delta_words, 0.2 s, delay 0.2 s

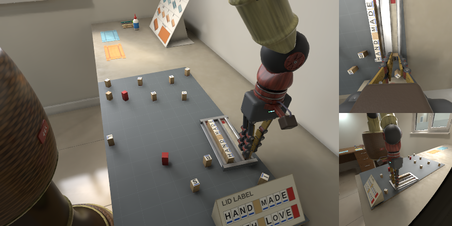R 216 451 377, 0 100 0, 98 0 22, 17. Camera 522, -1 65 76, 100 2 0

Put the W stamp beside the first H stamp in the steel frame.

R right 1 down 10 near 2 tipaway 0 close 4
